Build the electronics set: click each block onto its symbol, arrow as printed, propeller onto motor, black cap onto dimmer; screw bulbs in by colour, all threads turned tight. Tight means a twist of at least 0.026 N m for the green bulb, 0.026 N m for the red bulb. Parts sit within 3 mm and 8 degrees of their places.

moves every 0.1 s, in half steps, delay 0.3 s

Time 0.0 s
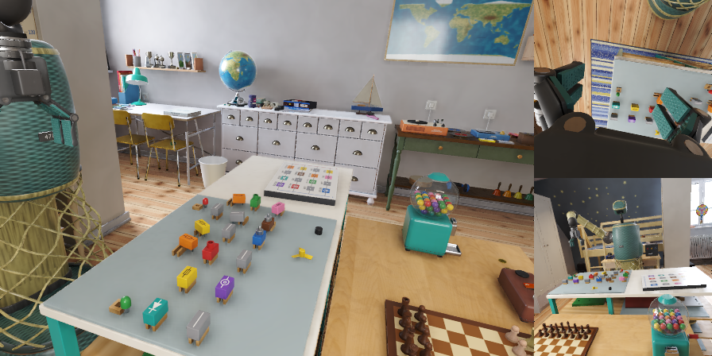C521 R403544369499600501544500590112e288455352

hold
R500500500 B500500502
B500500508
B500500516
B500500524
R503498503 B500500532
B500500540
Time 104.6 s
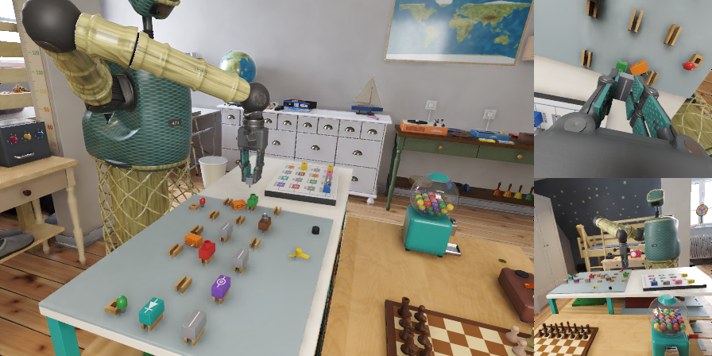C521 R494586473499600500405499530022e386490430

R592500565e591510549
R590500566499498498500e588510554
R588500566e587512556
R590504566500498500500e584516559
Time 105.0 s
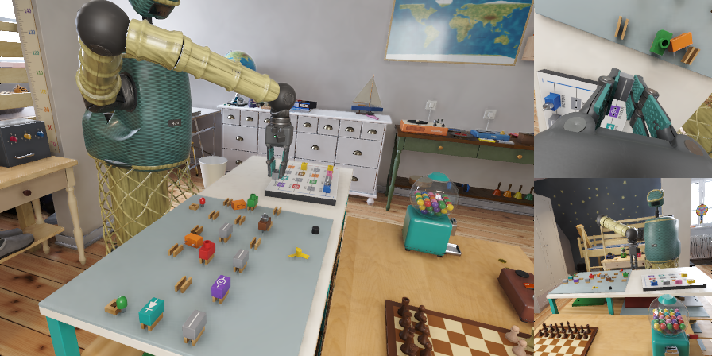C521 R514586487499600499404499528022e407490439

R587510563500498500500e583522562
R576524554499498498500e569528554
R559532540e553528540
R533532523499498498500
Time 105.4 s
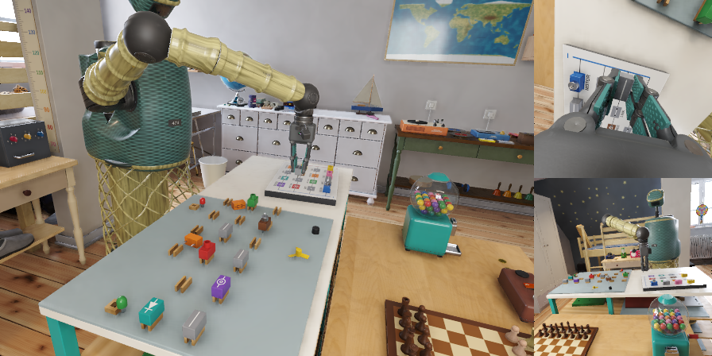C521 R536588503498600500404499526022e432495456

R513526508
R504514501
hold
hold
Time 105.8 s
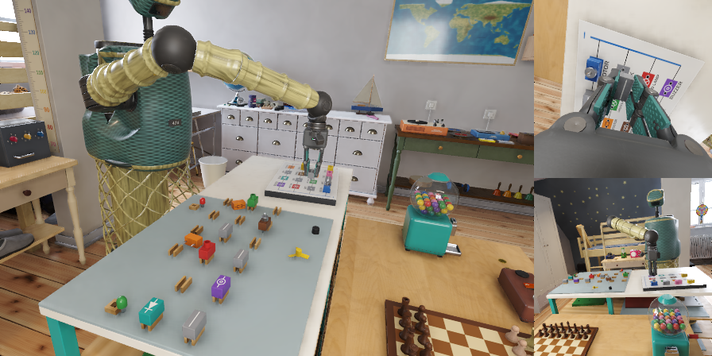C521 R544593509499600499403499525022e440499462

hold
hold
R497500499
R497500497
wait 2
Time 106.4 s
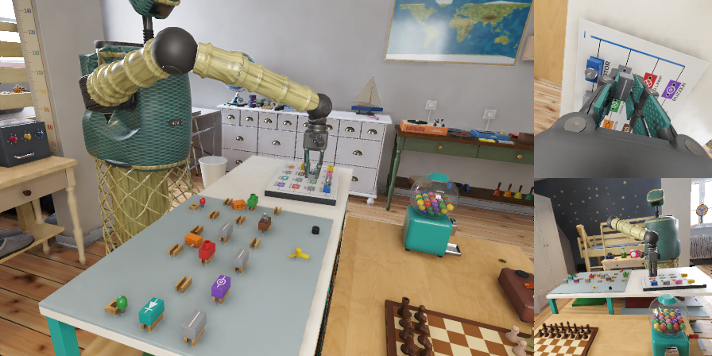C521 R544595509500600499403500525022e440500462

hold
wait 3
R503510501503500501500
R505522503503498501500
R505526503
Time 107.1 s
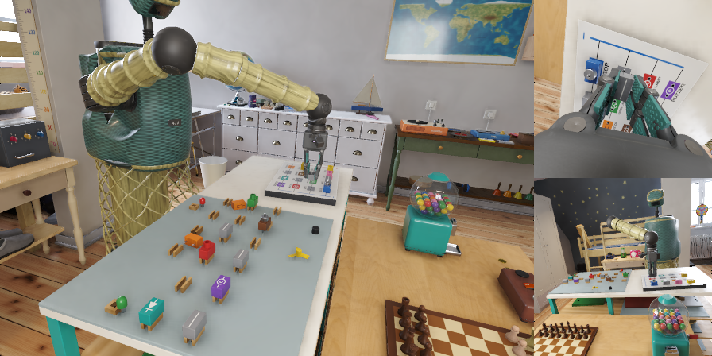C521 R544595509499600499403500525022e440500462

R501524502
R498522501500500500500e503518497
R500524500
R503532501
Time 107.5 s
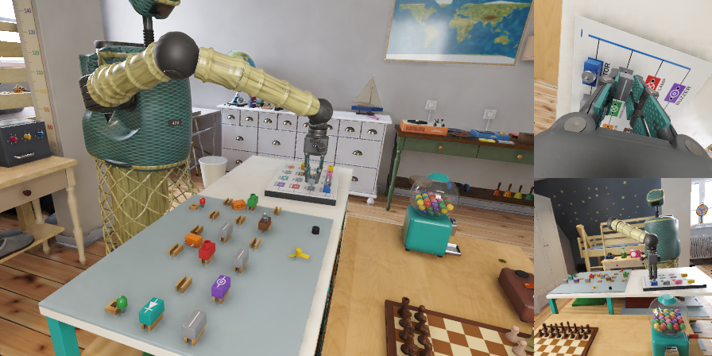C521 R545600509499600500403499524022e442503462

R501536502
R501538502
R501548502
R501550502
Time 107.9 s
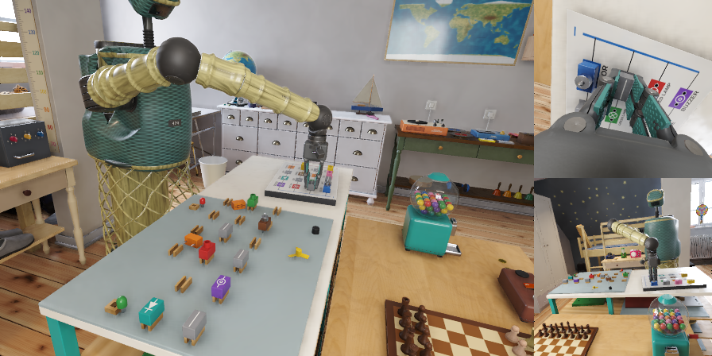C521 R545604509499600500403499524022e442506462

R501548502
R501532502e503520497
R501516502e501514496
R501512502e499508496
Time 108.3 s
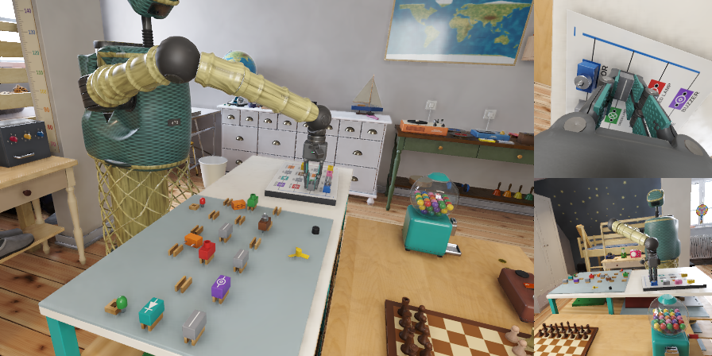C521 R545604509499600500403499524022e443506462

hold
hold
R500502500
R500494500
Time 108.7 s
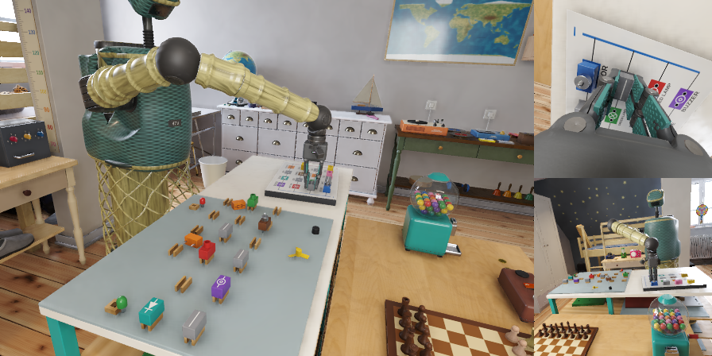C521 R545604509499600500403499524022e442506462

hold
hold
hold
R500494500501500502516
